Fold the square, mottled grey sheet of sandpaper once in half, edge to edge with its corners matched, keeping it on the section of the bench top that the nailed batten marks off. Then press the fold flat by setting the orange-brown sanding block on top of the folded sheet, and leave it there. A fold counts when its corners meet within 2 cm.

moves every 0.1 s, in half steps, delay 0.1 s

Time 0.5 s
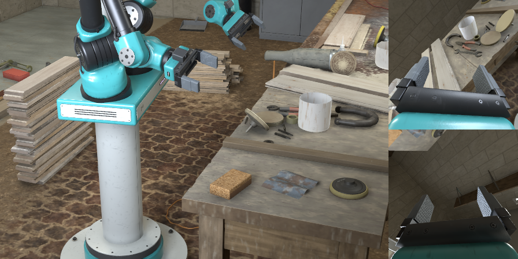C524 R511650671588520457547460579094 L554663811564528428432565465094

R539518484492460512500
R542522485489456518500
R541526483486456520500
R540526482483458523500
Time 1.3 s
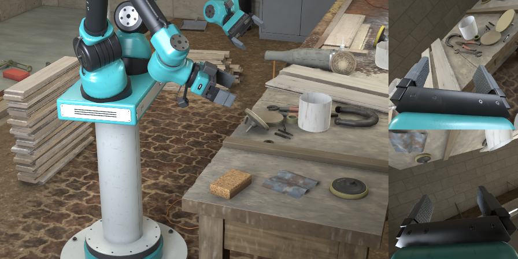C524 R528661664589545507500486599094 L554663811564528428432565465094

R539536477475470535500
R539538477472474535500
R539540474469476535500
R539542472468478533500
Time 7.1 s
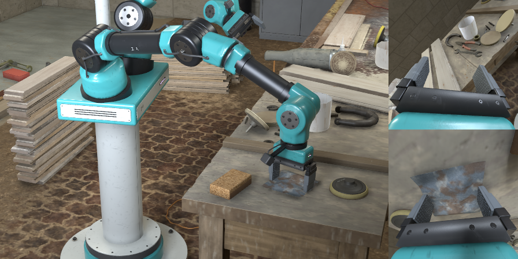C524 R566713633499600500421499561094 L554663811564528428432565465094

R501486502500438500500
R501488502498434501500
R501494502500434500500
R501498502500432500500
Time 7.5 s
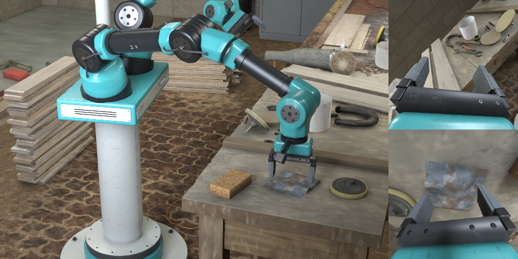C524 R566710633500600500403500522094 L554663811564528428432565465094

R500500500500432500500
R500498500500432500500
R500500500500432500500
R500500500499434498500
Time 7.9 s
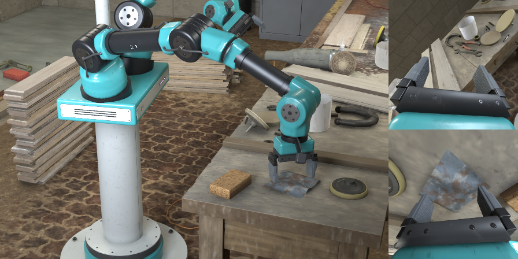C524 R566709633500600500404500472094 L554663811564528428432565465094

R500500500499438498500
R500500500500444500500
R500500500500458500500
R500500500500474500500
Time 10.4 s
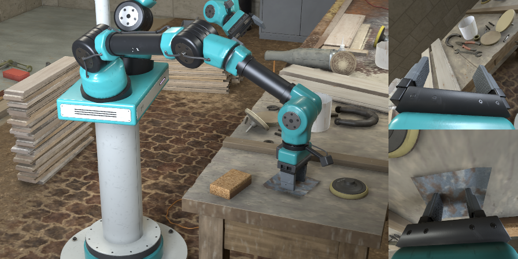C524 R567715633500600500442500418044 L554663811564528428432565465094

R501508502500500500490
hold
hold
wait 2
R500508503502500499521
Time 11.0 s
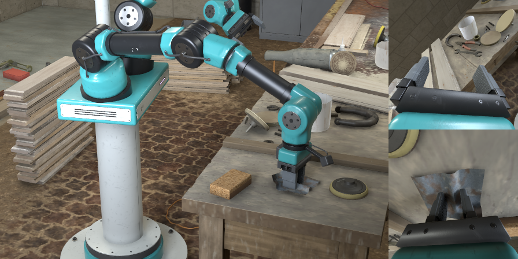C524 R567715633500600499442499418030 L554663811564528428432565465094

hold
hold
hold
hold
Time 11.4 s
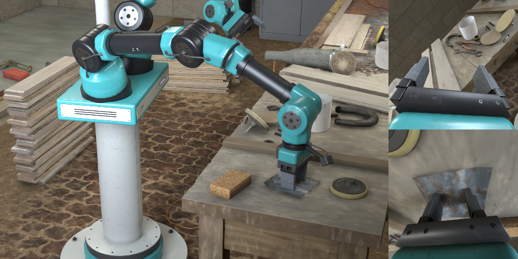C524 R567715633500600500442500418051 L554663811564528428432565465094

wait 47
R499496498
R497484500
R488472508
R479470515500500500500
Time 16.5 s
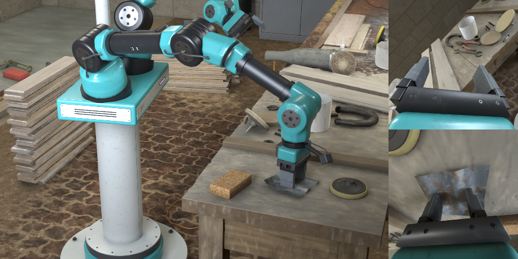C524 R567712633500600500442500418051 L554663811564528428432565465094

R475478517
R478492514
R487498509
hold
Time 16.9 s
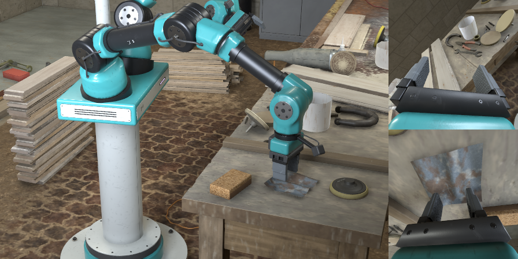C524 R562709636500600500442500418051 L554663811564528428432565465094

R500500500
hold
R498502501500500500540
R495500504500494500540
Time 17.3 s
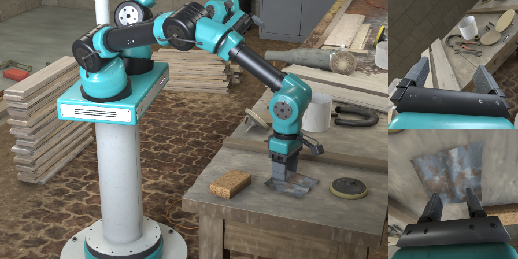C524 R562709636500600500442500418051 L554663811564528428432565465094

R494500508500490500540
R495502507500492500534
R498506501
R499510498
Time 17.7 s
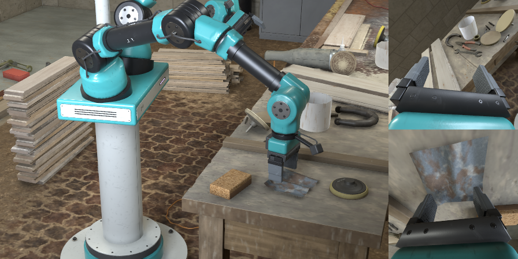C524 R561709638500600500447500415083 L554663811564528428432565465094

R500516500
R500520500
R500522500
R500520500
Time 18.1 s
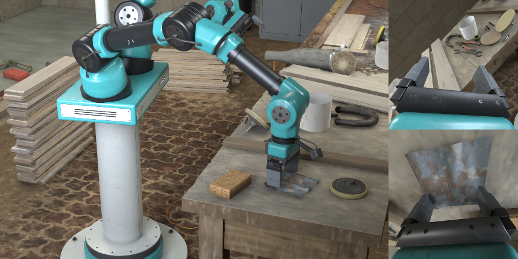C524 R561713638500600500447500415094 L554663811564528428432565465094

R500516500
R499510498
hold
R500508500
hold
R500508500500500500490
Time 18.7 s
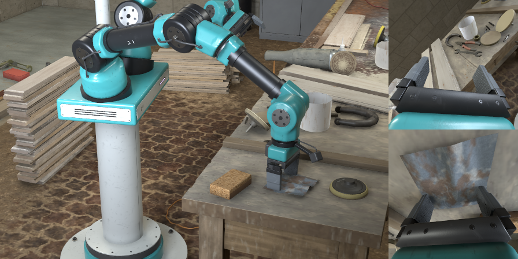C524 R561715638500600500447499416094 L554663811564528428432565465094

R500508500500500500490
R500508500502500499490
R500508500502500499490
R500510500500500500490
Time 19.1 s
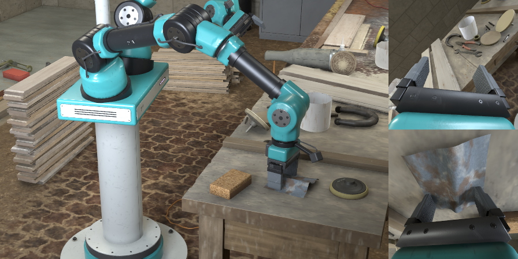C524 R561715638500600500446500416083 L554663811564528428432565465094

R500508503500500500490
hold
R500508500502500499497
hold
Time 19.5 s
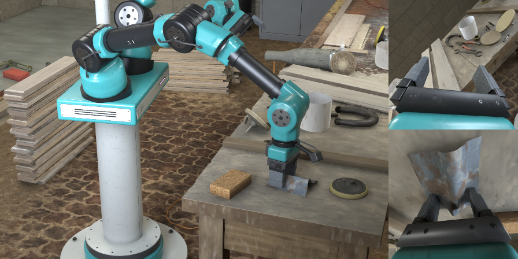C524 R561715638500600499447499415065 L554663811564528428432565465094

R498510501500500500500
hold
hold
hold
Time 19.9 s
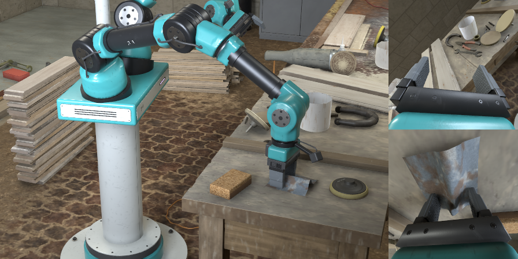C524 R561715637500600499446499416062 L554663811564528428432565465094

R500510500500500500490
R500510500500500500490
R498510501500500500490
R498510501500500500490
R498510501500500500490
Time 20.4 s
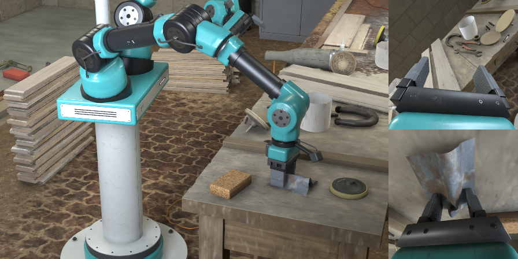C524 R561715637500600499447499416048 L554663811564528428432565465094

hold
R500510500500500500497
hold
hold
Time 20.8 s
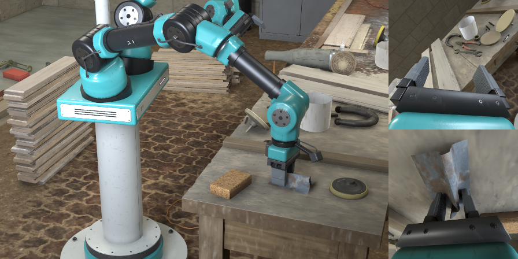C524 R561715638500600499447499416036 L554663811564528428432565465094

R500504503
R500496503
R501490502
R500488500502500499503
R500492500
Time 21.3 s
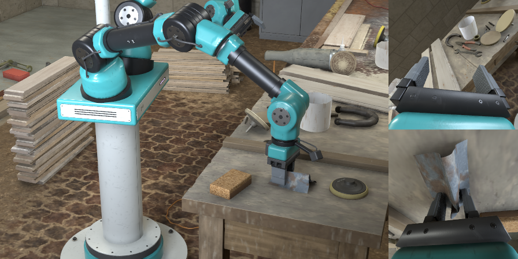C524 R561714638500600499447499415036 L554663811564528428432565465094

hold
R501500502500500500497
hold
R500500500
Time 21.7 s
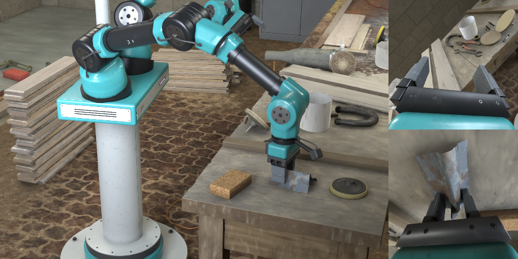C524 R561713638500600500446500416039 L554663811564528428432565465094

hold
hold
R501492502500500500464
R501484502
R501482502
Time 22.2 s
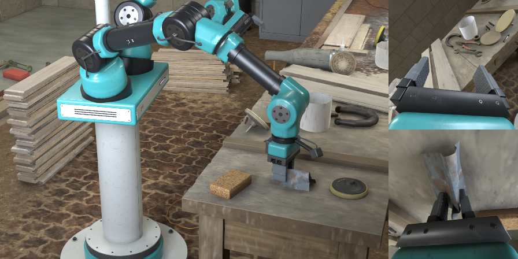C524 R561711638500600500446500416022 L554663811564528428432565465094

R500484500
R500486500
R500490500
R501494502
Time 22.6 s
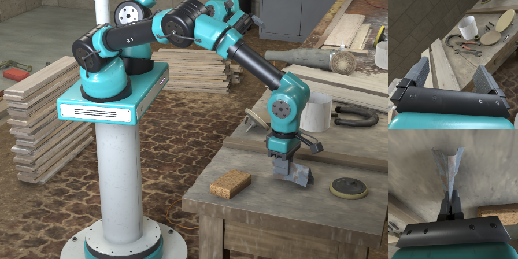C524 R561708638500600500446500416002 L554663811564528428432565465094

hold
R500500500
hold
R499500498498500501500
R499498498495502504500
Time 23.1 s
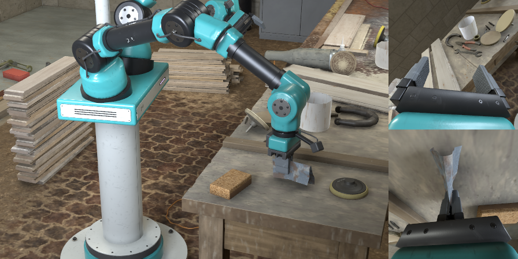C524 R561708638500600500446500416002 L554663811564528428432565465094

R497496497491502508500
R493494492485502513500
R491492489478504517500
R488490486473504521500
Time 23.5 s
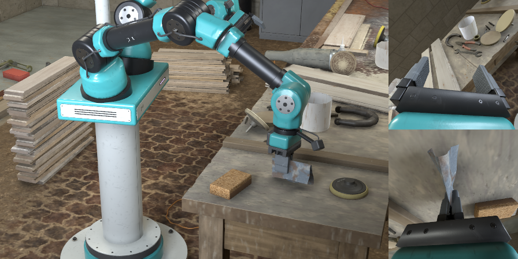C524 R560707637493599491446489417002 L554663811564528428432565465094

R488490486471504522500
R488492486471506522500
R488492489470506523500
R487494488470504523500
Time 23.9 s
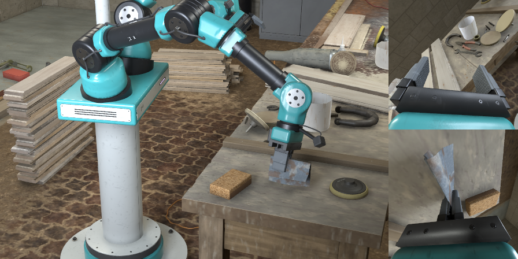C524 R558704634477593471446463424002 L554663811564528428432565465094

R488494486470504523500
R488498486470506523500
R488500486470506523500
R488502486470504523500
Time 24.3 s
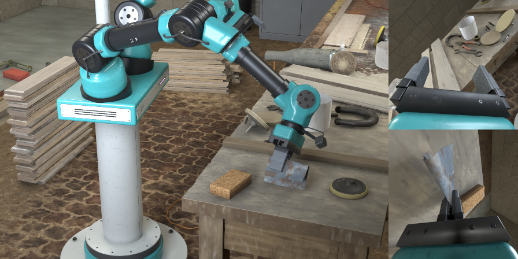C524 R555703631461579452452438437002 L554663811564528428432565465094

R490500488471504522500
R491504492473504521500
R496506495478504517500
R505518506488502510500
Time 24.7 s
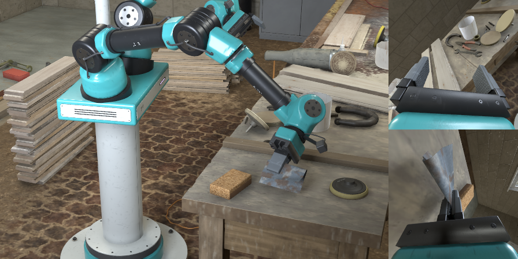C524 R553704629449560439461420454002 L554663811564528428432565465094

R514524517494502505500
R518524521
R520522523
R516520518
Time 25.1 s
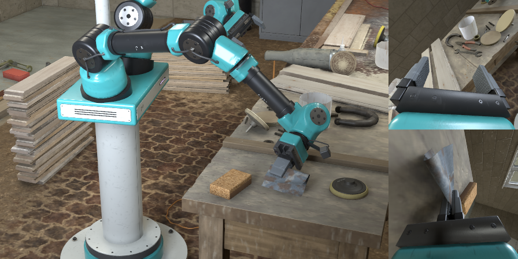C524 R556708632446556437464417458002 L554663811564528428432565465094

R513516515
R507510508
hold
hold
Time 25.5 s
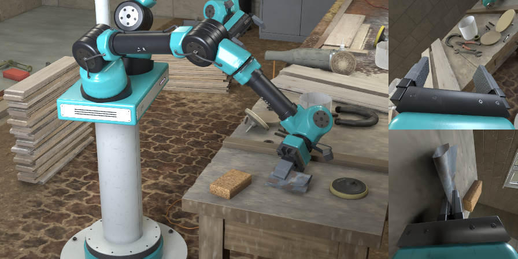C524 R558711635446556437464417458002 L554663811564528428432565465094

hold
R500490500500500500540
R500482500500500500540
R501480502500500500540
R504486505500500500540
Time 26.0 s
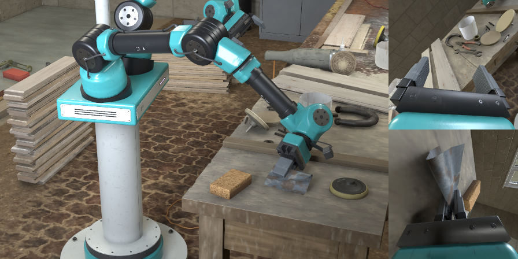C524 R558710635446556437463417458009 L554663811564528428432565465094

R507486508505498496540
R507488508509498492540
R507486508511500491540
R508490509511500491540
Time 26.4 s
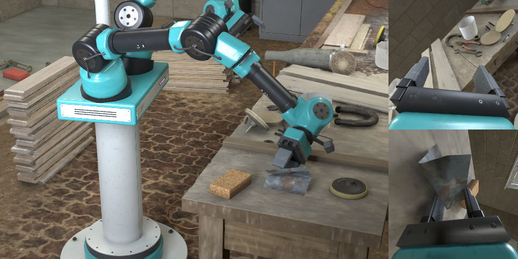C524 R559706636448559438462420455049 L554663811564528428432565465094

R507486508511500491536
R507486508512500490500
R509488508512500490500
R509490511511500491500
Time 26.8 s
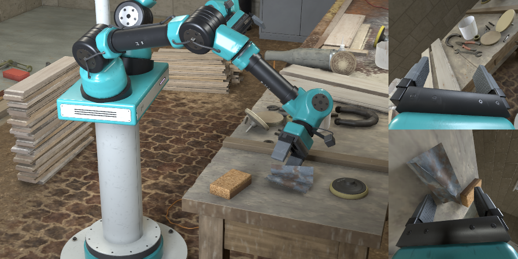C524 R561704638453568444456427448085 L554663811564528428432565465094

R512494514509500492500
R514496517506500495500
R512492511505498493500
R505482503504496489500
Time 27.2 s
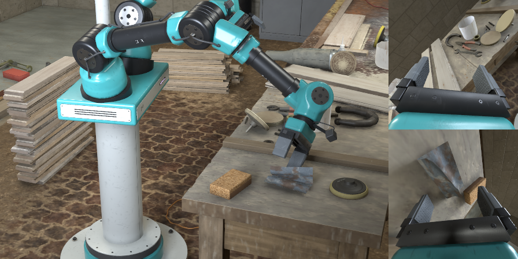C524 R563702641457574449452433444094 L554663811564528428432565465094

R499468498507494483500
R497458497511488480500
R489460494514480485500
R479468491515472495500
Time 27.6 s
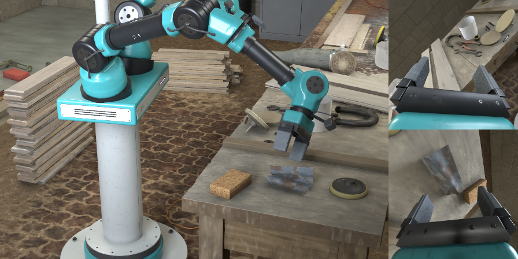C524 R564696641468581451449442437094 L554663811564528428432565465094

R475482490514470504500
R473492487512470511500
R473500487510470515500
R471502488510470518500
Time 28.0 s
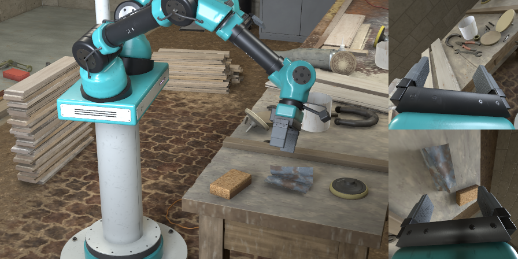C524 R559691639477586454465448422094 L554663811564528428432565465094

R471504488510470518500
R471504488509470516500
R471504488509470516500
R471504488510470518500
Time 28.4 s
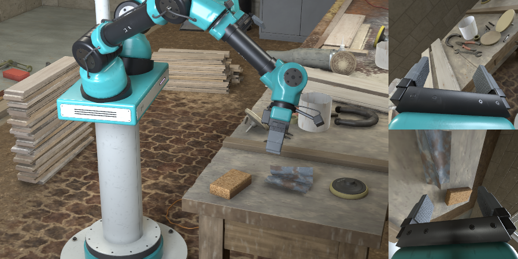C524 R552692636476586454491451413094 L554663811564528428432565465094

R472504489512470516500
R472504489512470516500
R470504489510470518500
R471504491510470518500
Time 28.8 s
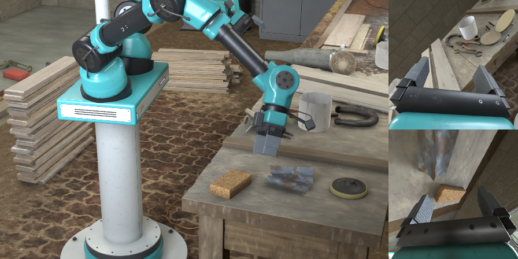C524 R546693633475586456517459410094 L554663811564528428432565465094

R471502491510470518500
R469504492512472516500
R469504492510472515500
R471504491510470515500
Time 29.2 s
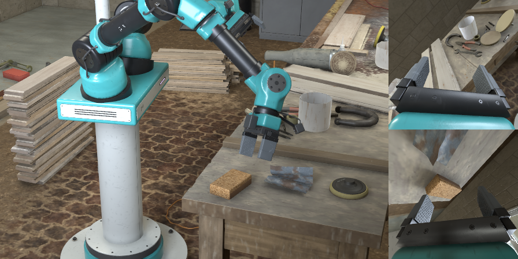C524 R540694631474586457542470414094 L554663811564528428432565465094

R472504492512470516500
R471504494512470516500
R469504495512470516500
R469502492512470516500
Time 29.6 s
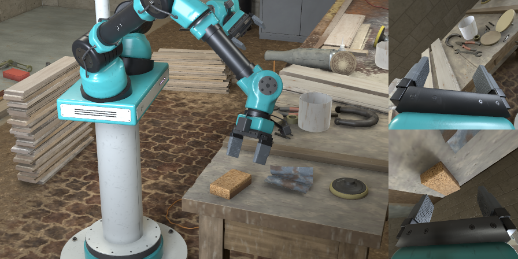C524 R534695630473586458563483425094 L554663811564528428432565465094

R474502494510474515500
R476504497508478512500
R482502497507482508500
R489500496505488506500
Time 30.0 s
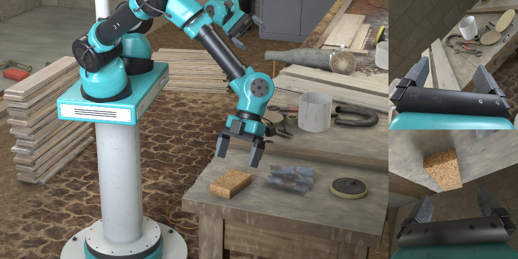C524 R527695628472586459579496438094 L554663811564528428432565465094

hold
hold
R498500501
hold
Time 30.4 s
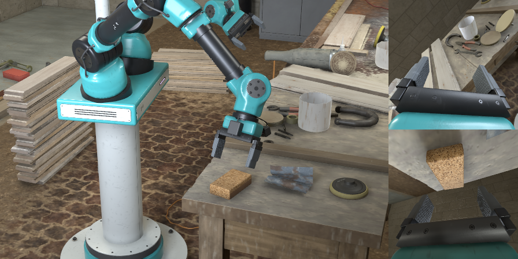C524 R526695628471587459582500443094 L554663811564528428432565465094

R500500500
R502502499505500496500
R500504500509500492500
R499506498518500487500
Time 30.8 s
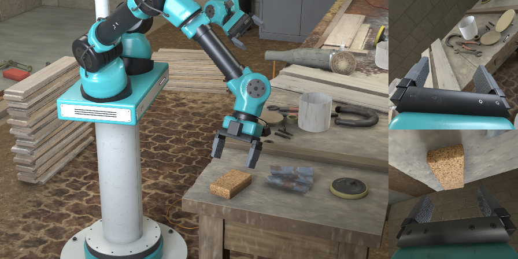C524 R526696628472587460582500443094 L554663811564528428432565465094

R500508500522500483500
R499508498527500479500
R500508500529500478500
R500510500530502477500
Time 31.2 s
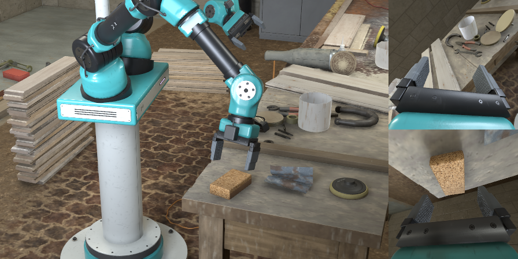C524 R526697628483595475582500443094 L554663811564528428432565465094

R500510500530502477500
R499510498531500478500
R500510500531500478500
R500512500530500477500
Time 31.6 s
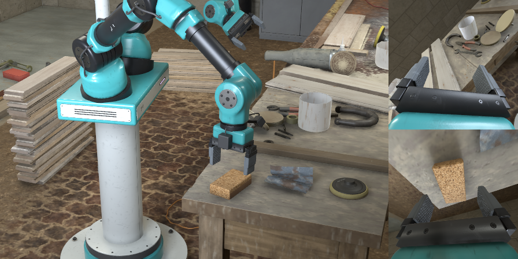C524 R526699628499600498581500442094 L554663811564528428432565465094

R500512500529500478500
R500514500528502481500
R500518500526502481500
R501526502521500485500
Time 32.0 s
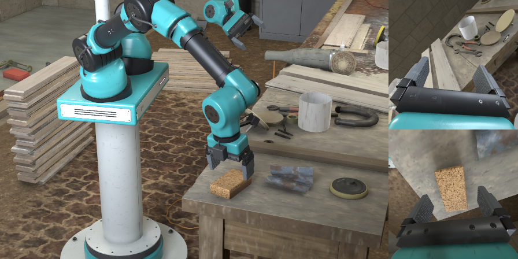C524 R525702628515597520581500441094 L554663811564528428432565465094

R501532502513500491500
R503536503506500495500
R501530502
R501518502
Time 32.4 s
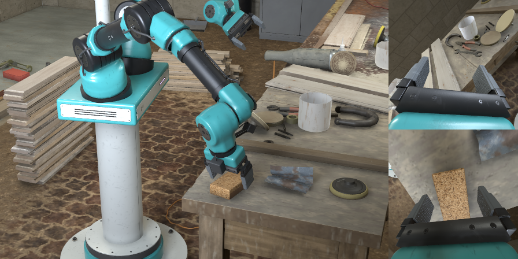C524 R526709628522593530581500441094 L554663811564528428432565465094

hold
hold
hold
R500500500500500500460
R500500500500500500460
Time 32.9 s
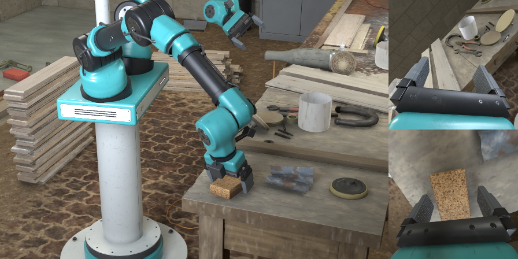C524 R526711628523593530581500441094 L554663811564528428432565465094

R500500500500500500460
R500500500500500500462
hold
hold
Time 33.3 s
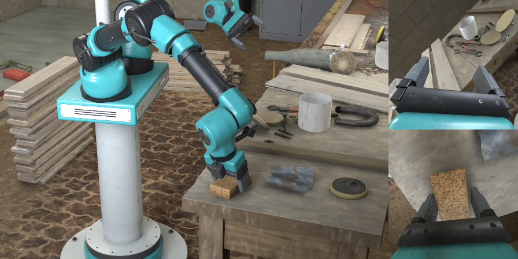C524 R526711628523593530581500441064 L554663811564528428432565465094

hold
hold
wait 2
R500484500
R500466500
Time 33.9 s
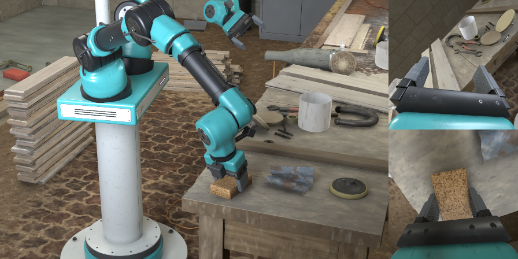C524 R526711628523593530581500441061 L554663811564528428432565465094

R500442500
R504430502500504500500
R518432506500516500500
R533450511501526502500
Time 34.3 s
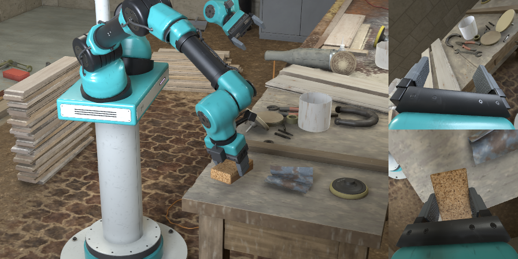C524 R527698628524593529579499439061 L554663811564528428432565465094

R540470513501532502500
R543488513500534500500
R542498512500536500500
R540500513500536500500
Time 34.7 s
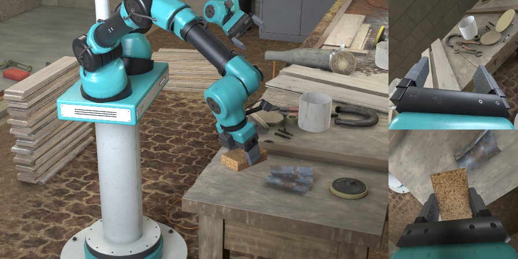C524 R535692631529593523562500421061 L554663811564528428432565465094

R541500514502536499500
R542500512500536500500
R542500512500534500500
R543500513500534500500
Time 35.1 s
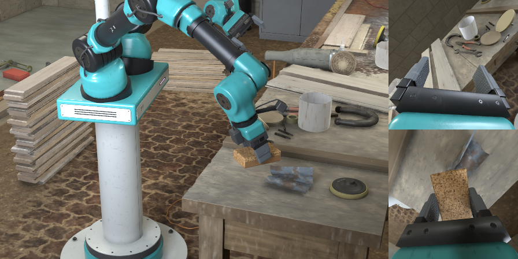C524 R544693634534593515538500408061 L554663811564528428432565465094

R542500512500536500500
R540502513500536500500
R540502513499536498500
R542500512499536498500
